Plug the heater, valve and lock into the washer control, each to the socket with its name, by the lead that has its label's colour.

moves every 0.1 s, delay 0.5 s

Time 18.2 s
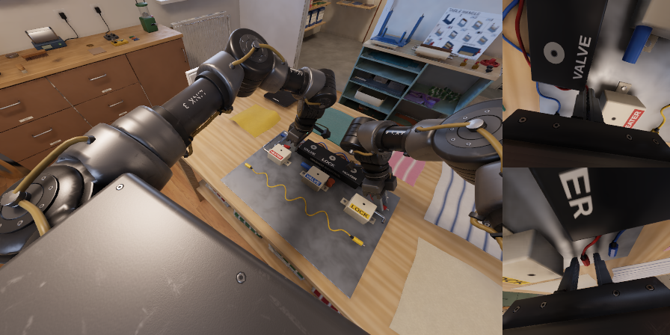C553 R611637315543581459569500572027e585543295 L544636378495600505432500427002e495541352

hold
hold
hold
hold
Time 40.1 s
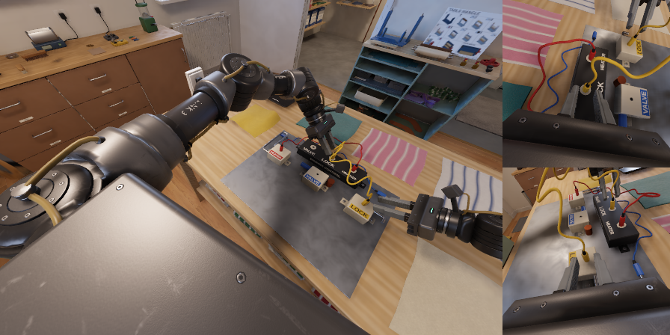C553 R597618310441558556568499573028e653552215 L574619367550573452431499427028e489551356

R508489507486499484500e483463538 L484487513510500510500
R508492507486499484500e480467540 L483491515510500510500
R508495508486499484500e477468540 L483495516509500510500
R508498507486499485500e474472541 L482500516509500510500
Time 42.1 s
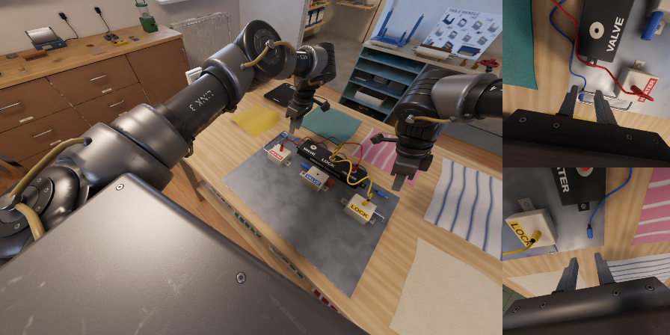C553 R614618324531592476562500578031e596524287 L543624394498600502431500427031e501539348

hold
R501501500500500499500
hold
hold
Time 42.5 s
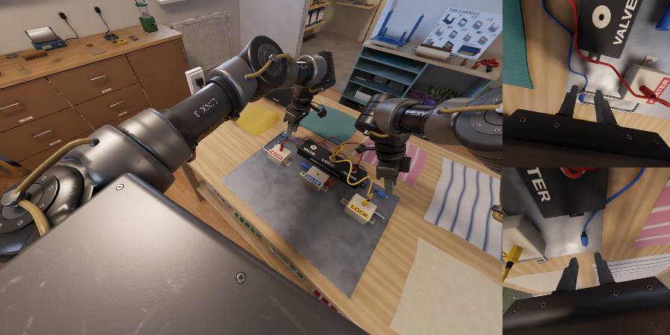C553 R616626326542585467561500579031e584537294 L542628395495600504431499428031e503543347

hold
R499508502502501499496 L500509500500500500492
R498517503504501497500 L501517501500500500491
R498521503504501497500 L501522501
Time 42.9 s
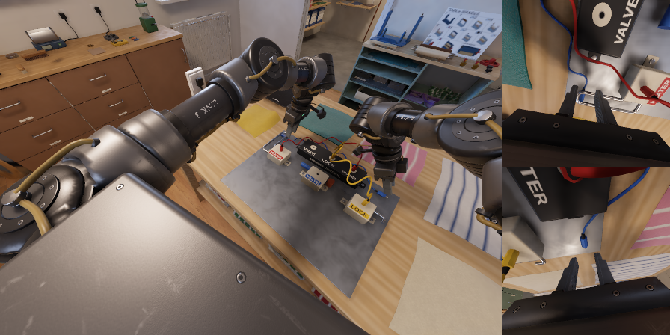C553 R616627326543584467561500579031e583540295 L542628395495600504431499428031e502543348

R500518502 L501518501
R500513501 L500514500
R499510500 L500509500
R499506499 L499506500
R500504500
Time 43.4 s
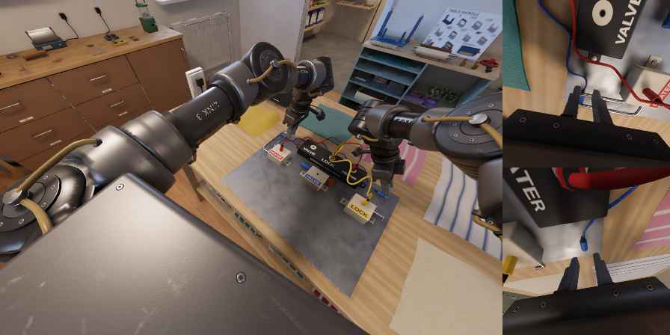C553 R616631327545584469562496579027e584543295 L542632396495600504431499428022e504548347

L500501500
hold
hold
L500500500500500500478
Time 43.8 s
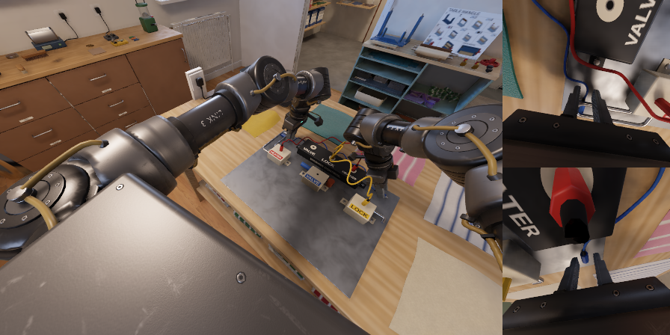C553 R616636327545584470562495578027e583546295 L542638396495600504431499428022e505551347

hold
hold
hold
hold
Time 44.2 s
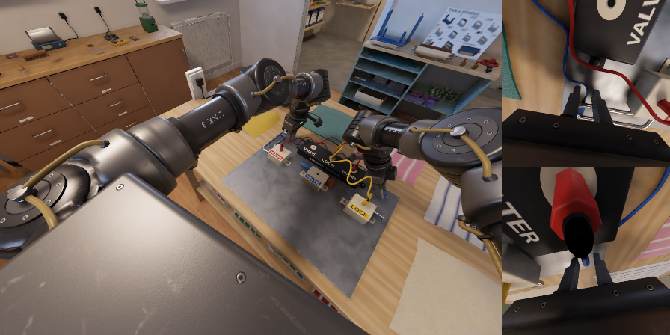C553 R616637327545584470562495578027e583547295 L542638396495600504431499428022e504552347

hold
L501500499
R500503499 L505499494
R500506499 L510497488
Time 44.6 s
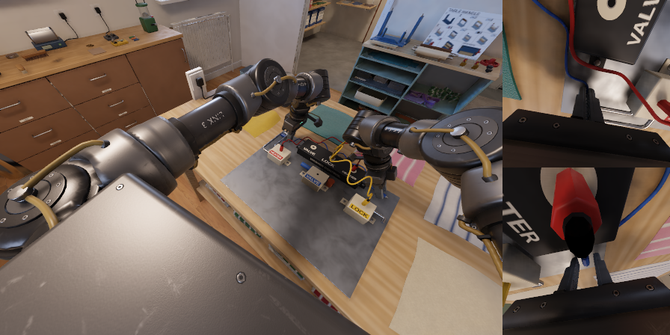C553 R616637327545584470562495578027e583547295 L542638396494600504431499428002e505552346

R500507499 L514496484
L518496482
L522497485
L525497488
R500507499 L524497483
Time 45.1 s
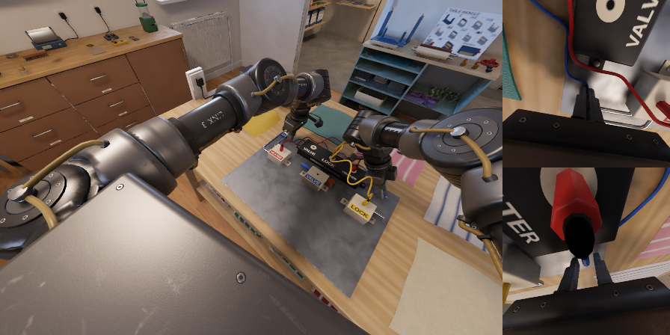C553 R616637327546583469562495578027e584547295 L543638395494600505431500427002e505551346

L514495479
L511495474
L509495473
L513495480
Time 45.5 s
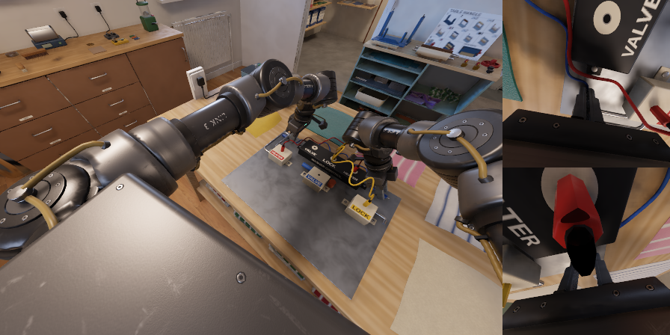C553 R617637326546583469562495578027e584548295 L547638392492600506432499427002e511553342

L518495490
R501507498 L521497495
L523496496
L516497491
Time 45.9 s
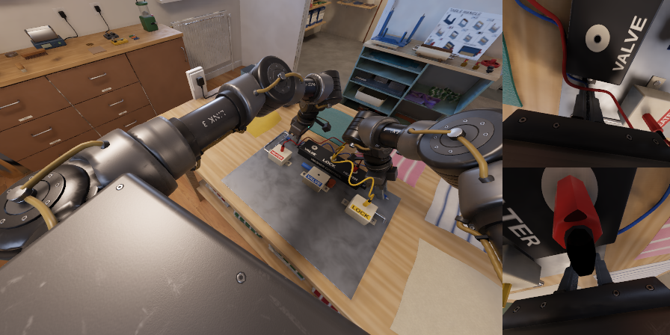C553 R617637326546583469562495578027e584547294 L547637387493600507432500427002e507549345

R501506498 L503499491
R501503499 L497499495
R500500500
L500499498
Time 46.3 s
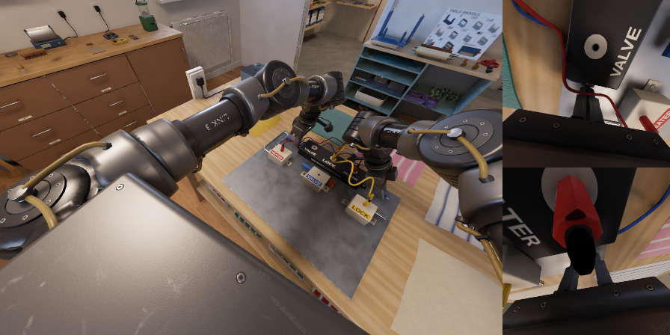C553 R616637327546583469562495578027e583548296 L552636388494600505431499428002e512552340

L500499498500500500500
L500499499
hold
hold
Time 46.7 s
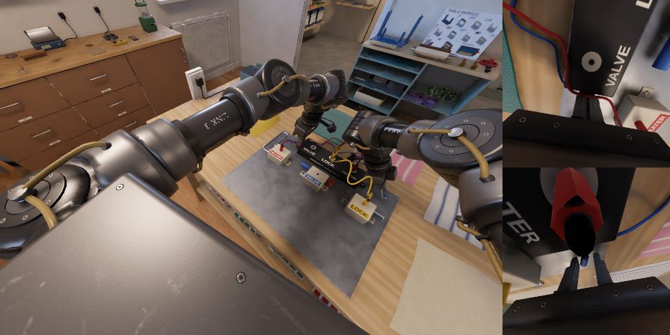C553 R616637327546583469562495578027e583547295 L551636386495600505431500427002e510550342

hold
R501500499 L502500499
L501500499
R500500499500503500500
